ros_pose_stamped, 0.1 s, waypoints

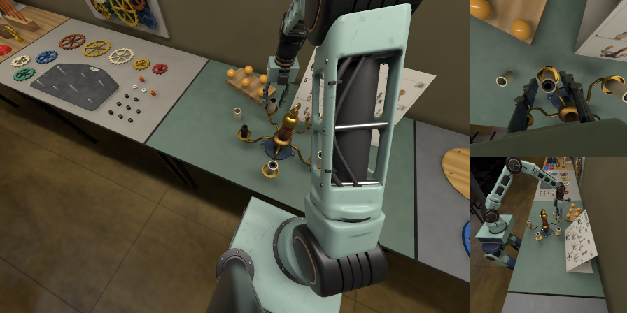R 523 234 128, -1 0 -100, 40 -92 0, 56. Base. Camera -24 161 683, 40 18 -90, 42 -91 0
pose: {position: {x: 0.5231, y: 0.2336, z: 0.1282}, orientation: {x: 0.979, y: 0.206, z: -0.004, w: 0.001}}
gripper: {position: 0.0565}
base: {forward: 0.0000, left: 0.0000, turn_left: 0.000}

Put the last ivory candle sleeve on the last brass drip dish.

pose: {position: {x: 0.5190, y: 0.2427, z: 0.1682}, orientation: {x: 0.979, y: 0.203, z: -0.005, w: -0.003}}
gripper: {position: 0.0595}
base: {forward: 0.0007, left: 0.0007, turn_left: 0.000}
